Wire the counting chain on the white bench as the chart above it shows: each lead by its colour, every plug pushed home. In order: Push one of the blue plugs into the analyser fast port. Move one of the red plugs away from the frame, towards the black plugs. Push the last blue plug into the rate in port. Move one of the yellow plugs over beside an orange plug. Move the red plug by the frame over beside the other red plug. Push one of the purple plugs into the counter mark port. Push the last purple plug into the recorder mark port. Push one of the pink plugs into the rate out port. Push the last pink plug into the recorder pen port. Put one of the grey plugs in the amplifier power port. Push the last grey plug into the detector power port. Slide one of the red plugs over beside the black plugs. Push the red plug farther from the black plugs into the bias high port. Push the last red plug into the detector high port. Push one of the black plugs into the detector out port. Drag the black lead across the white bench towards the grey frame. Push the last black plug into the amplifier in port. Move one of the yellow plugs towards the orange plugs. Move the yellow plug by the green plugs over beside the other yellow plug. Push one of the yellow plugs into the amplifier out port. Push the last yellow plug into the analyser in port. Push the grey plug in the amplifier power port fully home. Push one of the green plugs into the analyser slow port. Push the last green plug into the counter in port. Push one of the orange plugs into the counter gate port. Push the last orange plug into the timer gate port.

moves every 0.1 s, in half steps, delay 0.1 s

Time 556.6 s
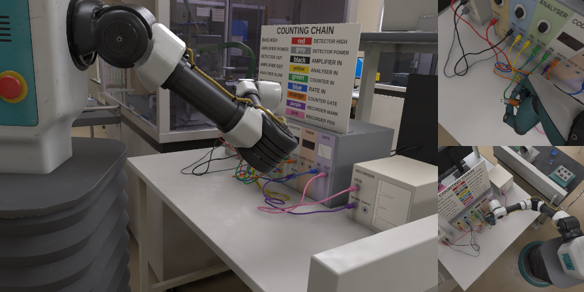C515 R520583528440580496564550558002t518533607i520557608m507545563r490543555l478542551e524545435

R524494495488560493500t501507497i498493496
R523494493491560492500t501508496i501491495
R525494493495560489500t501507497i501492496
R529494494499560488500
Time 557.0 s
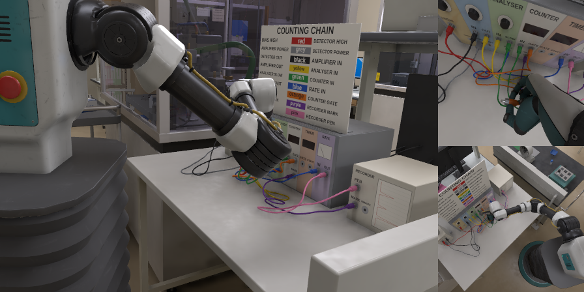C515 R526582528446583514584550522002t518533607i519557608m507545562r490543555l478542551e521548436

R532494495501560489500
R536494496505560488500t500506497
R541496497507560488500
R546500499509560487500
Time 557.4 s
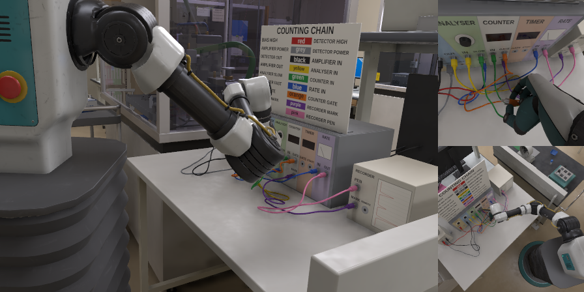C515 R534582528463586534589544485003t518533607i519557608m507545562r490543555l478542551e518551437

R548504501511560486500
R549508503513560488500i501493496
R549512503514560490500t501507497i501492496m500500501
R549518503514560490500i501493496
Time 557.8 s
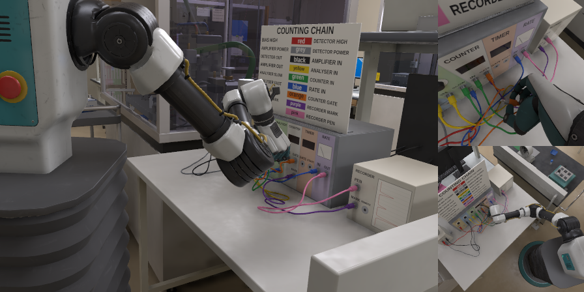C515 R545583528489585551578539452003t518533607i519557608m507545562r490543555l478542551e514555440

R546522501514558490500i502492496
R538522501512552490500t501508496i502491495
R530520502510544493500t501510495i502490494
R519514501507532494500t500508496i501491495
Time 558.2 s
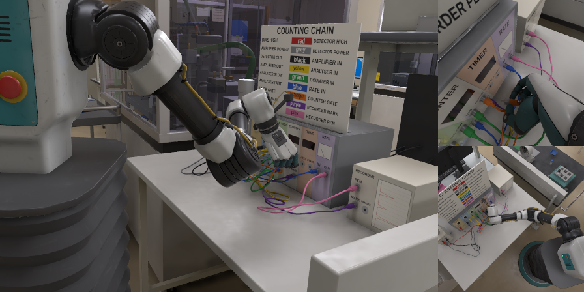C515 R555587529516580557556540428003t518533607i519557608m507545563r490543555l478542551e508558446

R510508499505522494500t500506497i501493497m500500499
hold
R499498498
Ri501492496
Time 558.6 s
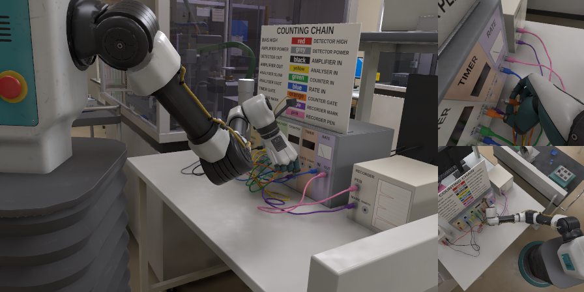C515 R559590530529577556544542421003t518533607i519557609m507545562r490543555l478542551e505559450

hold
hold
R511504503499508504500
R526512509496514509500
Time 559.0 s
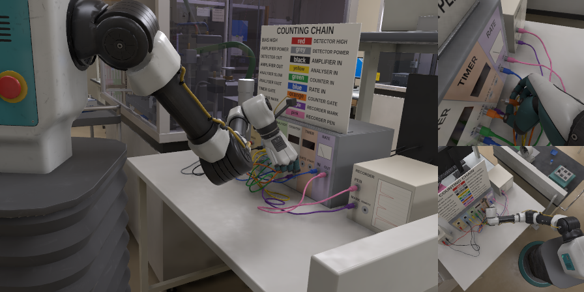C515 R559590530529577557545542421003t518533607i518557609m507545562r490543555l478542551e505559450

R526510511
R517502510499504504500m500500501
R512496505
R507492502
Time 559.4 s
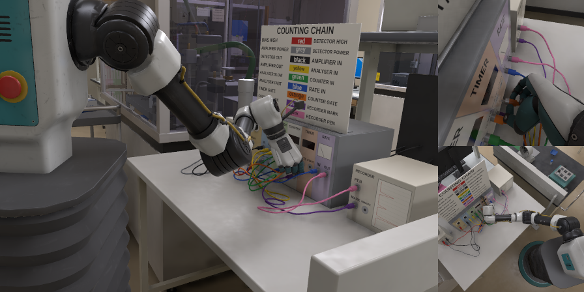C515 R564593532528580553537542417003t518533607i518557609m507545562r490543555l478542551e505556456

R504494501
R504494501
R503492503
R504490505
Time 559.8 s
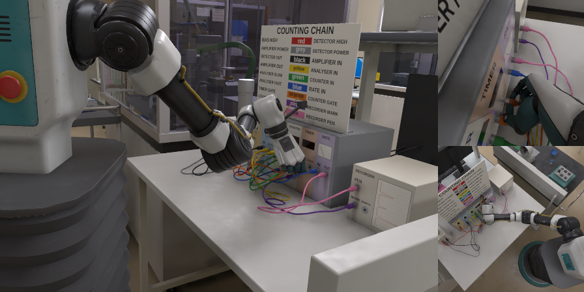C515 R565592532528580554537543417003t518533607i518557609m507545563r490543555l478542551e505554457

R502486506t501507497i502491495
R502486506t501508496i502490494
R501488504t501509496i502489494
Rt501510495i502488493
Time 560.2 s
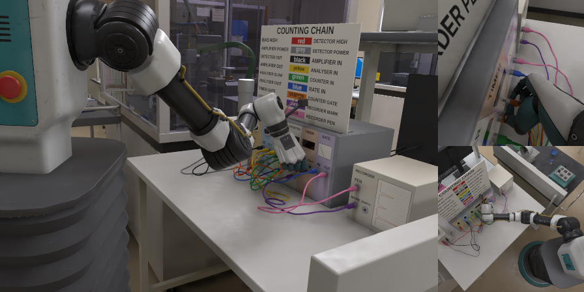C515 R566591533528580553537542417002t517534606i518557608m507545563r490543555l478542551e505554459

Rt502511495i503487493
Rt502512494i503486492
hold
R501492504t503518490i504481487r500500501
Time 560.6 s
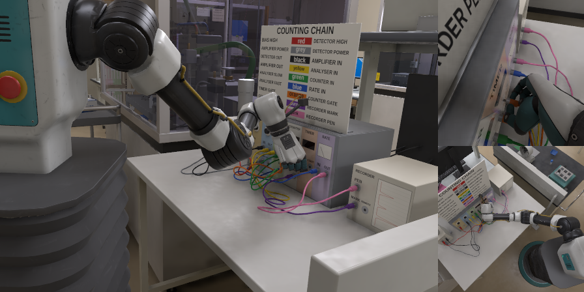C515 R566591533528580553537542417002t517534606i518557608m507545563r490543555l478542551e505553459

R502492506t503520488i505479485
R502492506t503520488
hold
Rr500500499
hold
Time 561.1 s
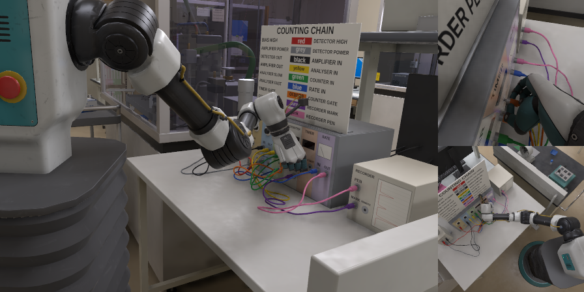C515 R566591534528580553537542417001t517535606i518557608m507545563r490543556l478542551e505553460

hold
R506492507
R509492508
R509492508
R509490510
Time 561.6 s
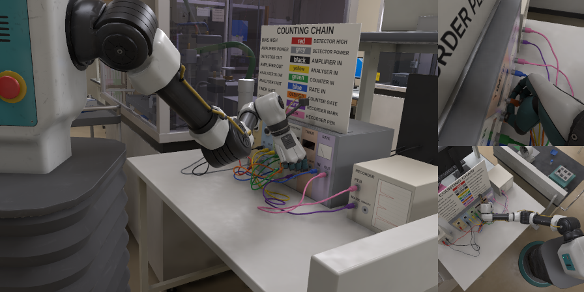C515 R567591534528580553537542417001t517535605i518557608m507545563r490543556l478542550e505553460

R511490509
R512490511
R514490513
R514490513
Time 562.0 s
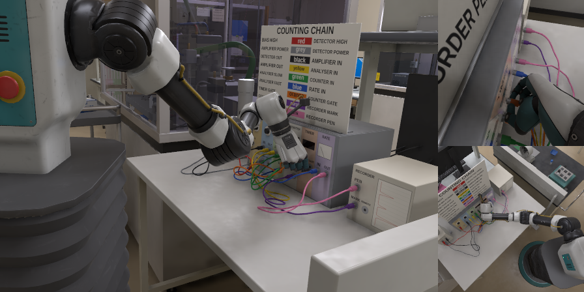C515 R568591534528580553536542417001t516536605i518557608m507545563r490543556l478542550e505552461

R512490511
R512490511
R512490511
hold
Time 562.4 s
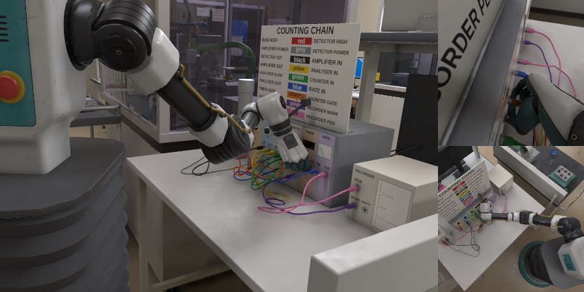C515 R568591535528580553536542417000t514536605i518557608m507545563r490543556l478542550e505551462

hold
R503492503
R495496497500500500500t505515492i504483490
R494496495t501505497i501494497
Rt499499500i500501500
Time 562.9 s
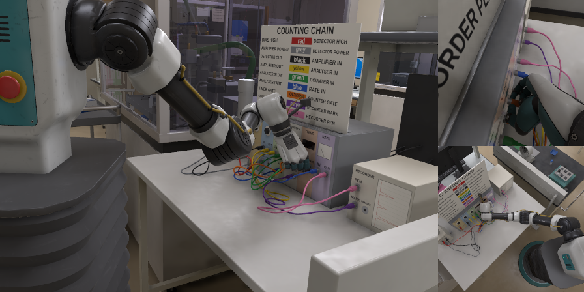C515 R568591535528580553536543417001t514535605i518557608m507545563r490543556l478542550e505552461

Rt499497500i499503500
Rt500495500i500504499
Rt501491502i499508499m500499505r500498504l500498504
Rt503493501m500499506r500499503l501497504
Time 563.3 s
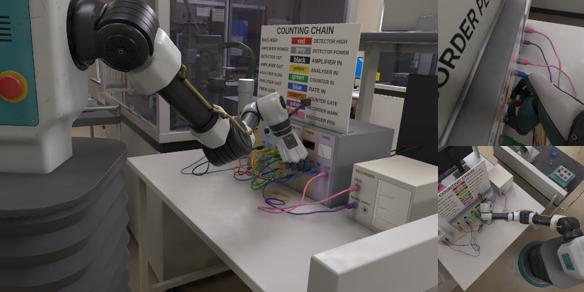C515 R568591535528580553536542417007t513531605i518561608m507545563r490543556l478542551e505552461

Rt503498501i499504500m500500506r500498507l500499504
Rm499500506r500499504l501500502
Rt501502500i500499500m499500503l500500502
Rm499500503r500500502
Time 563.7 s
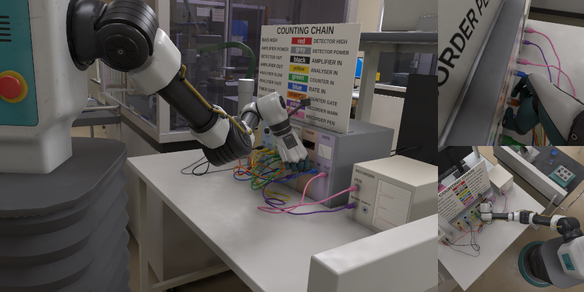C515 R568591535528580553536542417013t516527607i517567608m506544570r490540562l478540555e505552461

Rm500500504r500500502l500500502
Rm500500506r500500502
Rr500500502l501500502
R498498499m500501505r500500502
R497496497
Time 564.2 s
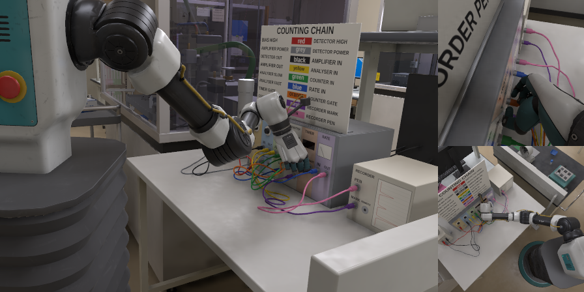C515 R568591534528580553536542417011t517528606i517566608m506543574r490540565l478540558e505552461

R493490492l500500501
R487480485
R474470476t501499500i500501500m500500499l500499501
R461460467502500501500
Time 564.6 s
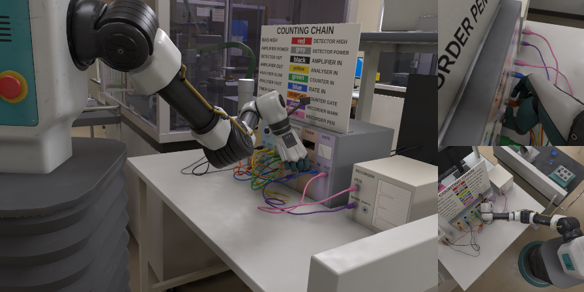C515 R567589533528580553536542417012t517528606i517566608m506544577r490540566l479540559e506553459

R448454471505498503500t499490501i499511500m500500498
R433452484508492506500t497484509i497520513m500500498
R417454501511488509500t498479516i498527517
R408458519516484512500t500479515
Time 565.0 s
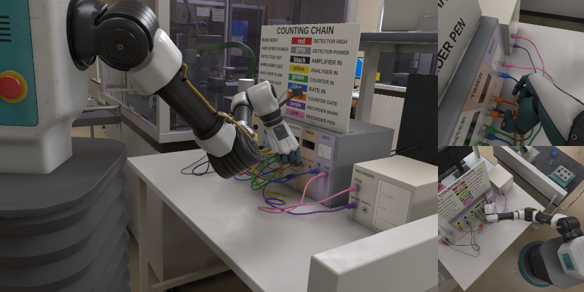C515 R557581528526578556537546419026t516519609i516577612m506544575r490540566l479539560e509555450

R401464533518482513500t503485508
R397466538522480517500t500493503
R395468539524478518500
R396468536525476520500
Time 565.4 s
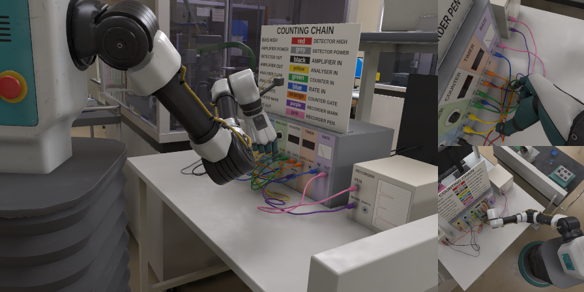C515 R537574534512572568542559430057t517498624i515596625m506544574r490540566l479539560e505559449

R401470533524478518500
R410470526522482517500
R428476519517486514500
R450480515511490509500
